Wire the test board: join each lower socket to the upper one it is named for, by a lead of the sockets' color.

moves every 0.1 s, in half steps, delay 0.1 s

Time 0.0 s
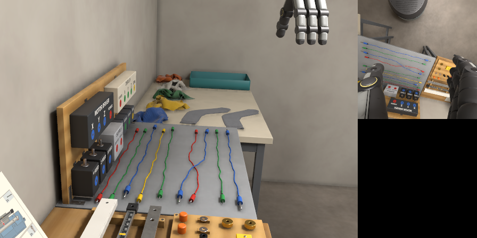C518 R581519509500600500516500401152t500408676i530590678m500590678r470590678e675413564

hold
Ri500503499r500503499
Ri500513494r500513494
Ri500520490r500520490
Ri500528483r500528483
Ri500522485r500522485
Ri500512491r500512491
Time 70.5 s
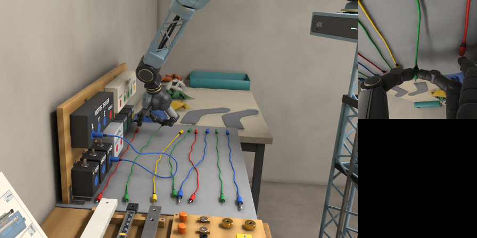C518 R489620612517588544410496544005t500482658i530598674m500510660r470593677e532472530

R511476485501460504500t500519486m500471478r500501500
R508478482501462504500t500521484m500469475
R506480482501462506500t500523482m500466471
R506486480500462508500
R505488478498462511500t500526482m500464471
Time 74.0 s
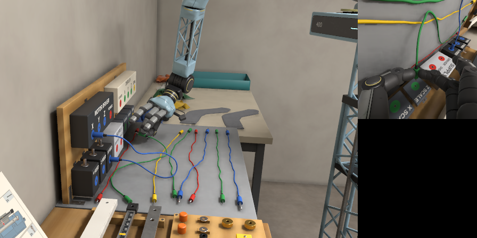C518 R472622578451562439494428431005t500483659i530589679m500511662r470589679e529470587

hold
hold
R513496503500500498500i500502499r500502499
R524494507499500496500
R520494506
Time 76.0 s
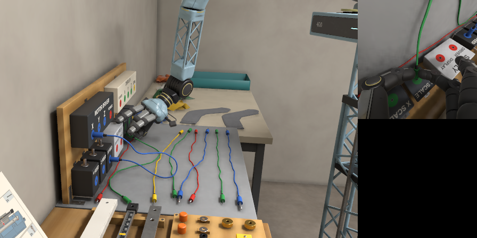C518 R459623579436561454491434425005t500483659i530594676m500511662r470597675e528471583

R489502498t500520485m500470478r500497501
R494500499t500522483m500467474
R497496503t500524481i500500499m500464470
R497492505t500525480m500463469
R498490509
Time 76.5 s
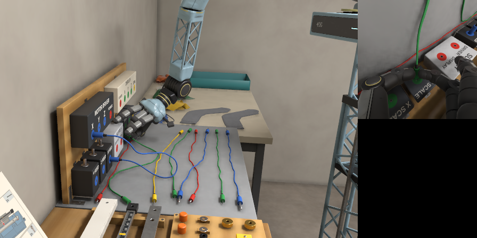C518 R458623579435561455490435425005t500483659i530594677m500511662r470598674e528472582

R498490509i500501500
hold
hold
hold
R518496500
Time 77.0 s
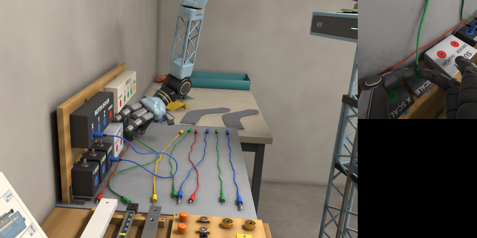C518 R458622580436562455490435425004t500484659i530594676m500511662r470595676e528470583

R540494497502500500500
R567486495513498495500t500523481m500464470r500499501e500458463
R584478491527496492500t500521484i500496502m500468475r500495502
R588472488535498490500t500518487i500493503m500473481r500492503
R585474493536502488500t500516488i500495502m500475483r500495502
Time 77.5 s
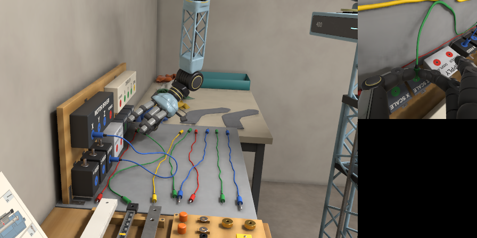C518 R473619579438569463489446417004t500484659i530593677m500511662r470592677e528462576

R568482501532512487500t500518486i500500499m500471479r500501500
R549492509528522486500t500521484i500503498m500468475r500504499
R530500514524530486500t500523483i500504498m500465472r500504498
R517506519520534489500t500525480i500504499m500463468r500503499
R506510519514536491500r500502499
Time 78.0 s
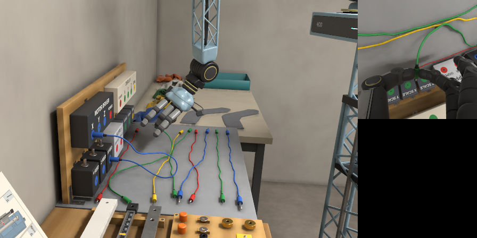C518 R487616582443582491469469410004t500484659i530592677m500511662r470592677e531450553

R501512520512538491500
R495514522512538491500
R492514520510538492500
R490514521508540490500
R491516523508540490500
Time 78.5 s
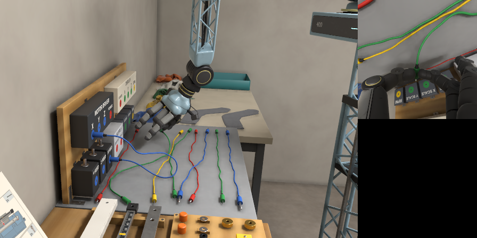C518 R486619588452586517439481423004t500484659i530594677m500511662r470594677e533452538

R493518522508538490500
R492520520506538490500
R491528516504534491500
R495538515505526493500
R495542507503514497500
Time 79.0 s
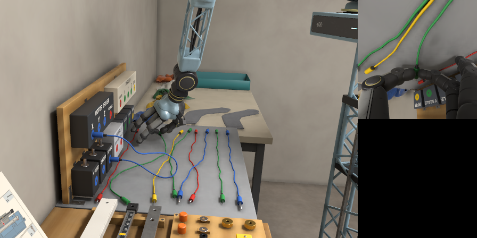C518 R485625594468588535416491447004t500484659i530594677m500511662r470594677e534459529

R498536500
R502524500
R500520500t500524482m500462467
hold
hold
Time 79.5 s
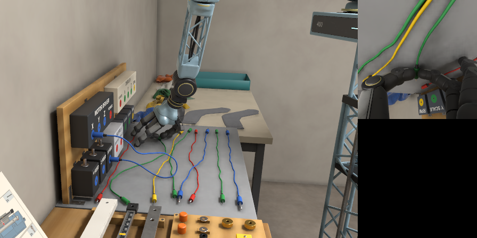C518 R485630595467588535414487450004t500484659i530600674m500511662r470594677e533465529

Rt500519487i500496502m500470477
Rt500507496i500499501m500488493
Rt500499500i500499500m500500501
Ri500499501m500501500
Rt500499500
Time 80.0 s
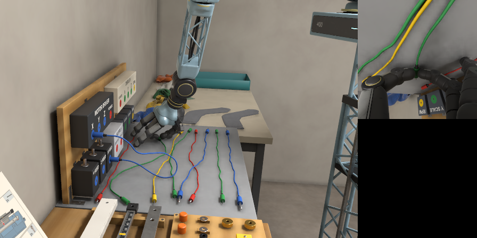C518 R485630595467588535414487450005t500483659i530603672m500511662r470594677e533465530

Rt500498500m500502500
Rt500496500m500504500
Rt500494499i500502499m500508499r500510495
Rt500493499i500506496m500509498r500519489
Ri500508495m500508498r500520489
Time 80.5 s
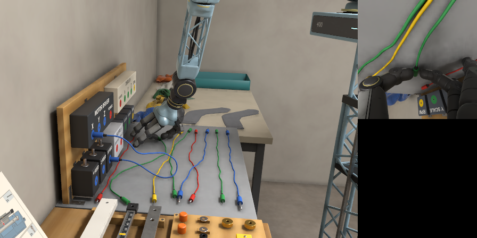C518 R485631594468588535414488450015t500479658i530608670m500517662r470599674e533465529

Rt500497500i500509493m500504499r500519487
Rt500499500i500511491r500512491
R500498500i500512490r500509493
R503484495503500495500t500501500i500512490
R504466491503500495500i500503497
